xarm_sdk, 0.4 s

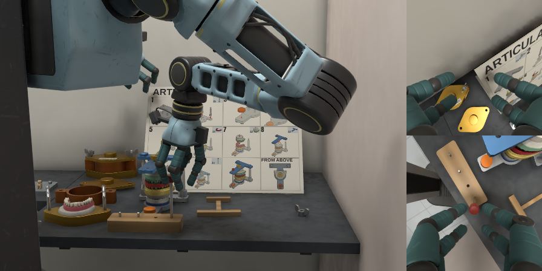R 289 -32 114, -2 17 -98, 99 11 0, 21, tips 19 -18 131, 19 19 131, -19 19 131, -19 -19 131. L 512 319 270, 60 12 -79, 5 -99 -11, 49, tips 18 33 116, 19 -33 116, -19 -32 116, -19 32 116. Base. Camera -428 -743 398, 73 65 -19, 66 -75 -1
right.set_servo_cartesian([289.3, -32.4, 114.1, -179.9, -10.1, 96.2])
right.set_gripper_position(159)
right.move_thumb(18.8, -18.1, 131.2)
right.move_index(18.6, 19.1, 130.9)
right.move_middle(-18.6, 18.9, 130.6)
right.move_ring(-18.6, -19.1, 130.7)
left.set_servo_cartesian([511.9, 319.5, 269.9, -172.2, -37.2, -1.7])
left.set_gripper_position(374)
left.move_thumb(18.5, 32.6, 116.0)
left.move_index(18.6, -32.7, 116.1)
left.move_middle(-18.6, -32.3, 116.1)
left.move_ring(-18.6, 32.5, 116.0)
base.move(0.0, 0.0, 0.0)

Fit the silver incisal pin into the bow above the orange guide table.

right.set_servo_cartesian([289.3, -32.4, 114.2, -179.9, -10.1, 96.2])
right.set_gripper_position(55)
right.move_thumb(18.8, -10.8, 131.2)
right.move_index(18.6, 11.6, 130.9)
right.move_middle(-18.6, 13.7, 130.5)
right.move_ring(-18.6, -14.0, 130.6)
left.set_servo_cartesian([512.0, 319.5, 269.9, -172.2, -37.2, -1.7])
left.set_gripper_position(375)
left.move_thumb(18.5, 32.0, 116.3)
left.move_index(18.6, -33.0, 116.2)
left.move_middle(-18.6, -31.9, 116.4)
left.move_ring(-18.6, 32.5, 116.6)
base.move(-0.2, 0.0, 0.0)
